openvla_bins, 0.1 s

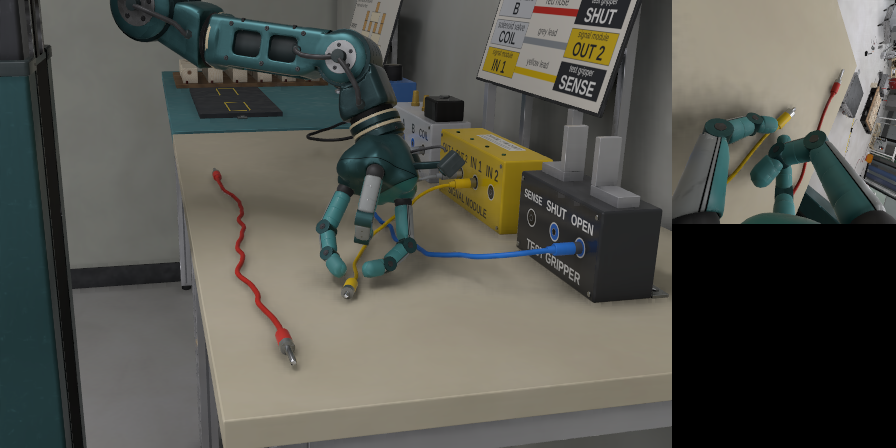R 21 43 878, -24 89 -38, -85 -38 -36, 22, tips 0 -17 145, -19 -11 99, -17 10 152. Base. Camera 1145, 1 -96 -29

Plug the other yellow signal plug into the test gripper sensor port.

128 130 128 128 128 128 40 128 128 128 128 128 128 128 128 128 128 128 128
